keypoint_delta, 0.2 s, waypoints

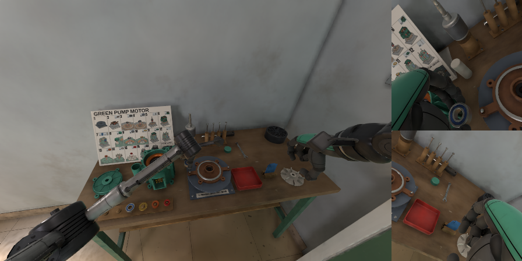R 277 318 260, 0 100 0, -3 0 100, 18, tips 17 24 107, 17 70 108, 6 44 74, -10 41 66, -22 39 59. L -33 460 401, 1 100 0, 23 0 -97, 27, tips 15 -25 124, 24 -67 125, 6 -68 125, -10 -43 56, -22 -42 51. Base. Camera 633, 0 59 81, 100 1 0

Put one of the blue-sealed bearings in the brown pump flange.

R500500500500500495500500504t500499500i500500500m500500500r500500499l500500499 L551501522497501514508501486t501483496i499508498m500507498r500500500l500500500
